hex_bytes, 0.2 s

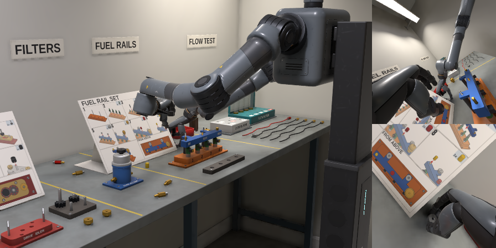R -44 524 1999, -1 100 0, -93 -1 38, 19, tips 17 27 124, 25 63 125, 6 63 124, -13 40 66. L -69 359 1746, 17 78 59, -24 62 -75, 46, tips 17 -15 124, 26 -78 125, 6 -78 124, -13 -40 67. Base. Camera 544, 0 21 98, 100 0 0

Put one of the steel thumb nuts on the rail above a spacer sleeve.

7FF8057B4800800800F6B8008127F98008008008007EF7FC8008007F3800800800800800800859800800800800800800800800800800800800800800800
